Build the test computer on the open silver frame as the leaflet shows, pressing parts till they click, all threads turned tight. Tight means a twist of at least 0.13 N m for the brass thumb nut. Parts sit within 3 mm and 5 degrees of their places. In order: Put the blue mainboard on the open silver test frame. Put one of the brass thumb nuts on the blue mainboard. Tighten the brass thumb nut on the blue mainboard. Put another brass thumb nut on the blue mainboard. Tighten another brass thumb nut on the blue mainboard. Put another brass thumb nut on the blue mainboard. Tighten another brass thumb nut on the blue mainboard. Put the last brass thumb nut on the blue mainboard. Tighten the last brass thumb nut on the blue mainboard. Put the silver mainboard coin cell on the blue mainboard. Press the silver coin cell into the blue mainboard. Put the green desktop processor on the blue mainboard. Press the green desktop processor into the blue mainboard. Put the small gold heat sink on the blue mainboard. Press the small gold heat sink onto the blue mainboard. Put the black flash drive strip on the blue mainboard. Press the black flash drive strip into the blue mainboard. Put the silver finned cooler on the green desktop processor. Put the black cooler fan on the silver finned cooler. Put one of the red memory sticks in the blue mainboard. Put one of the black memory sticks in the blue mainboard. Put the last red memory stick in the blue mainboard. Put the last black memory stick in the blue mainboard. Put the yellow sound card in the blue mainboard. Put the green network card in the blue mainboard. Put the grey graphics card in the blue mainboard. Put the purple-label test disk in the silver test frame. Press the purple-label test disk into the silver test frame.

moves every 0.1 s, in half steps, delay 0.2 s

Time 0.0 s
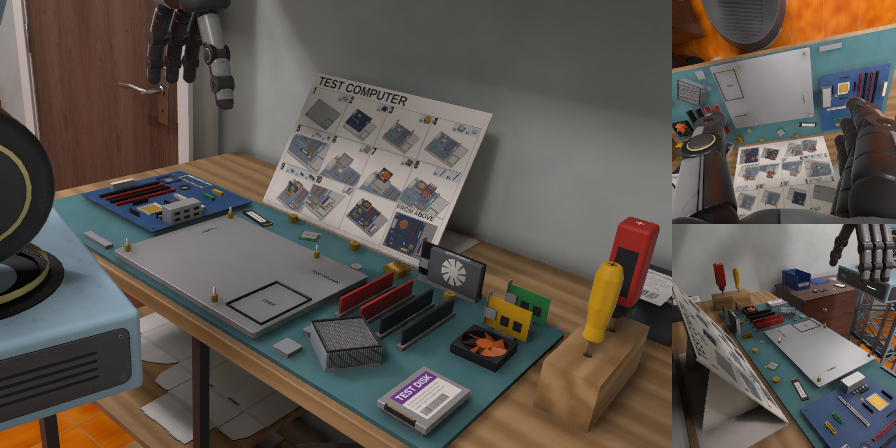C523 R453549494500600500440500580152t500408676i530590678m500590678r470590678e439424394

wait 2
R500498500e496506496
Re493514493
Re490520490
Re486526488
Re485530487
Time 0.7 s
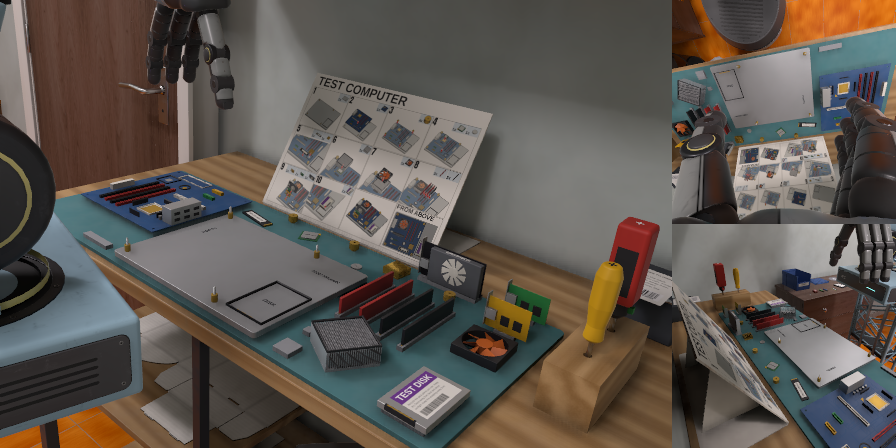C523 R453549494500600500440500580152t500408676i530590678m500590678r470590678e438425394

Re485534484
Re486536485
Re485538487
Re485538487
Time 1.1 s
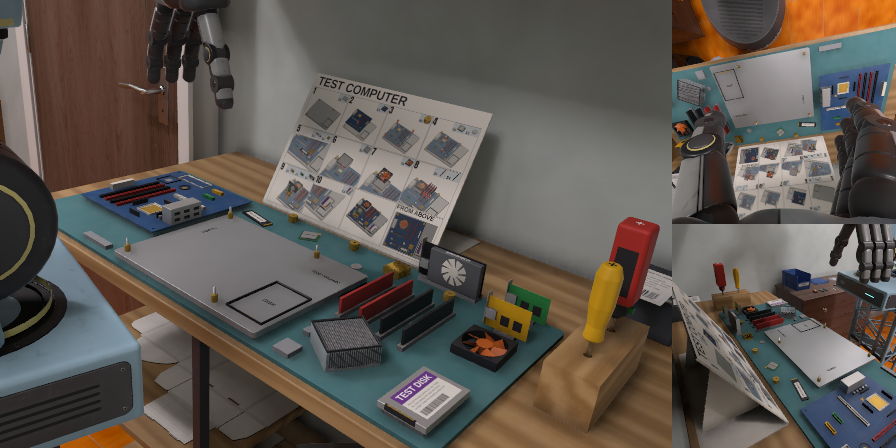C523 R452549494500600500440500580152t500408676i530590678m500590678r470590678e435431391

Re488538487
R501500499e490536490
Re492532491
Re493528493
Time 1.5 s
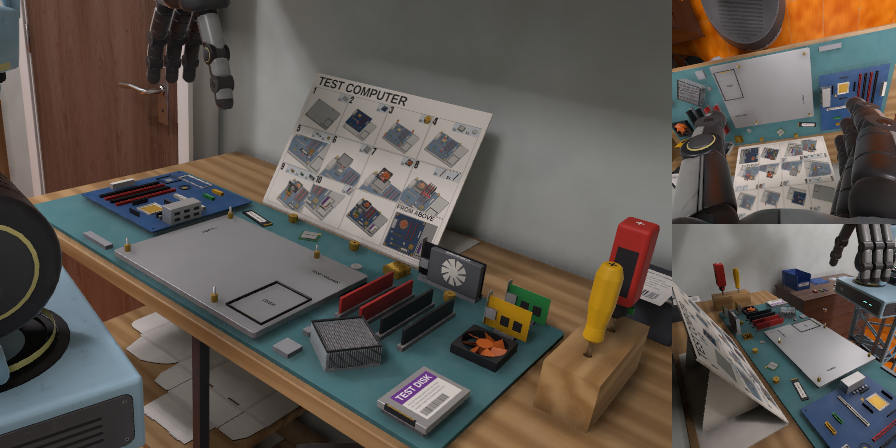C523 R453549494500600500440500580152t500408676i530590678m500590678r470590678e432439388

R500502500e496522496
Re499514499
hold
hold
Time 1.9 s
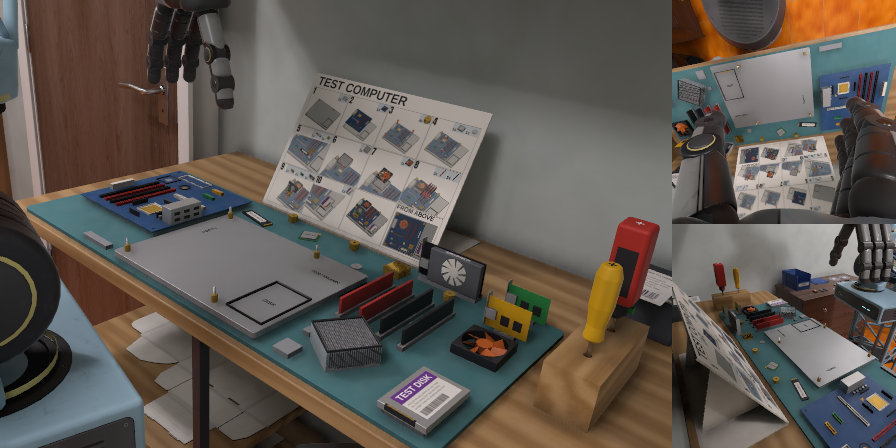C523 R453549494500600500440500580152t500408676i530590678m500590678r470590678e430446386

hold
R501502501 B499500500
R506500503 B497500500
R508500506 B495500500
R512500510 B492500500
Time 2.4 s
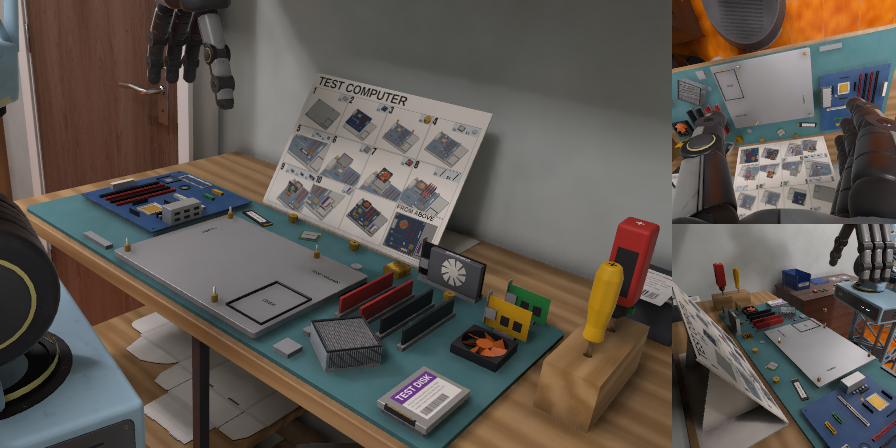C523 R453549494500600500440500580152t500408676i530590678m500590678r470590678e430446386

R517500512 B490500500
R518500513 B488500500
R521500516 B487500500
R525500518 B485500500
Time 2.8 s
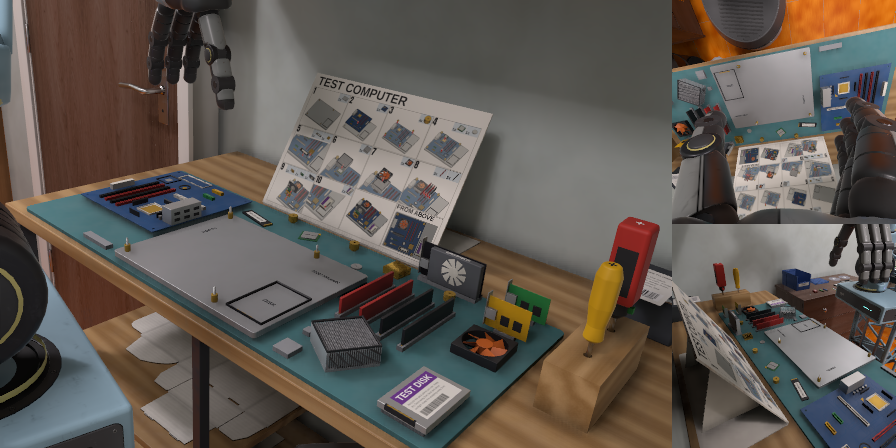C523 R453549494500600499440500580152t500408676i530590678m500590678r470590678e430446386

R525500518 B485500500
R524500516 B485500500
R524500519e514504517 B485500500
R522500518 B485500500
